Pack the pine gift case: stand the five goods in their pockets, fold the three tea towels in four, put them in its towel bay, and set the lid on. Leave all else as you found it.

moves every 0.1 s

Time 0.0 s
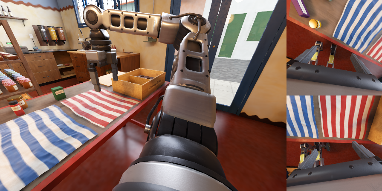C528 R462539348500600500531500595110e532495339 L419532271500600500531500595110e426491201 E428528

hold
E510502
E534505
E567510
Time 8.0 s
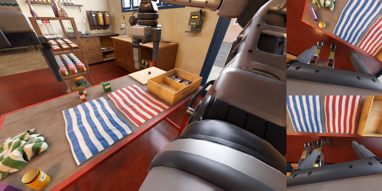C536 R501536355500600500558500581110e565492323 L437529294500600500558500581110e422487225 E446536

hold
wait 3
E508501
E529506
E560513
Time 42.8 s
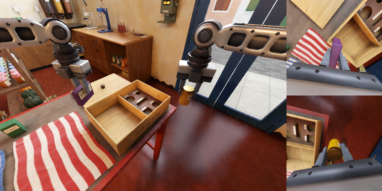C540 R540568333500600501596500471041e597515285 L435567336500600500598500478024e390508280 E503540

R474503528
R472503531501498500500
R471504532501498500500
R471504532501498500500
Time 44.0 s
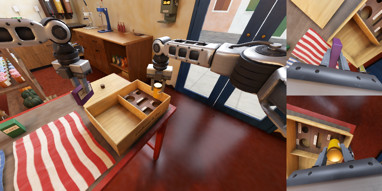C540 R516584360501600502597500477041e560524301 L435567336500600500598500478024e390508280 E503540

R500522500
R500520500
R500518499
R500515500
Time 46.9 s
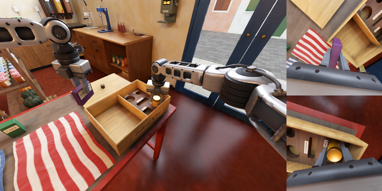C540 R516604359501600503597500477041e559536301 L435567336500600500598500478024e390508280 E503540

R500501500
hold
hold
R500500500500500500511
hold
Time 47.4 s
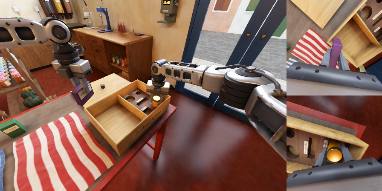C540 R516605359500600503597500477043e559536301 L435567336500600500598500478024e390508280 E503540

hold
hold
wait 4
R500499500
R500497500
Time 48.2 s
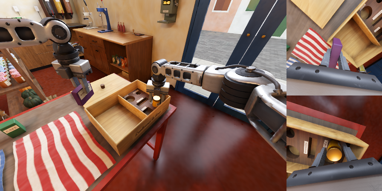C540 R516605359501600503597500477052e559536301 L435567336500600500598500478024e390508280 E503540

R500493500
R501489500e501491501
R501485500e501487501
R500480500e503487500
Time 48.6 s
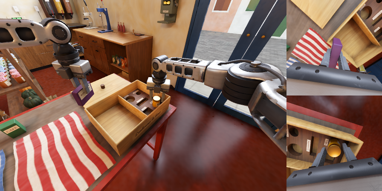C540 R517599360500600503597500477052e559533301 L436567336500600500598500478024e390508280 E503540

R500477499
R500474500
R502472498
R505473496
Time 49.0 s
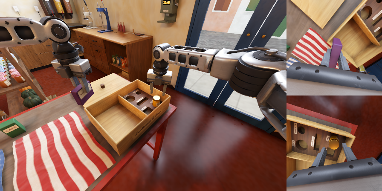C540 R517587359501600503597500477052e561527301 L435566336500600500598500478024e390508280 E503540

R508476493
R512479489
R517481484499501500500
R521484481
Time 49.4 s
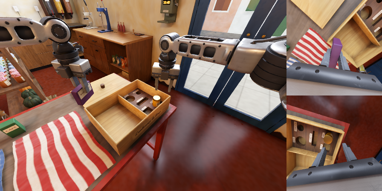C540 R523578353501600502597500476052e570521299 L435566336500600500598500478024e390508280 E503540

R524487477
R527488474499501500500e537488485
R529489473
R529490473499501500500
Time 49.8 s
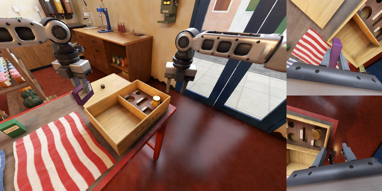C540 R535574342500600502597500475052e586517293 L436567336500600500598500478024e390508280 E503540

R528492474498501500500
R525492477
R521493480
R517494484499501500500
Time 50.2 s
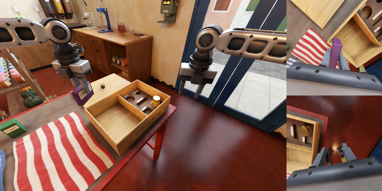C540 R544571333500600501597500474052e598516285 L435567336500600500598500478024e390508280 E503540

R512496488
R508497492
R505498496
hold
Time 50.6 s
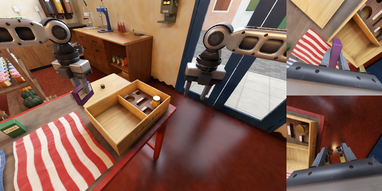C540 R549569330500600500596500473052e602516282 L435567336500600500598500478024e390508280 E503540

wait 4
R500501500
hold
hold
hold
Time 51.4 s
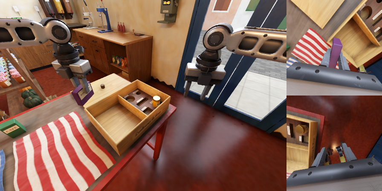C540 R549569330500600500596500473052e602516282 L435567336500600500598500478024e390508280 E503540

L503500501500501500500
L507500503500502500500
L513501506500503500500
L518502509500504500500
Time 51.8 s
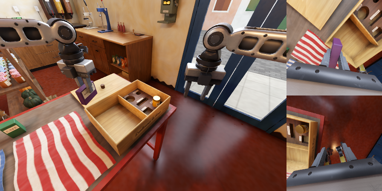C540 R549569330500600500596500473052e602516282 L439567337500600500597500475024e392508282 E503540

L523502512500505500500
L528502514500507500500
L534503516501508500500
L537504518501509500500e532499522
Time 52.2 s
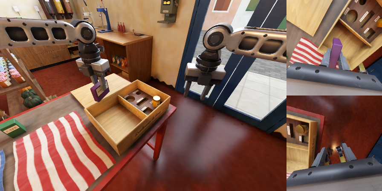C540 R549569330500600500596500473052e602516282 L453569344500600500593500464024e401508291 E503540

L538504519500509500500e536499521
L539504519500509500500
L539504519501510500500
L538504519501510500500
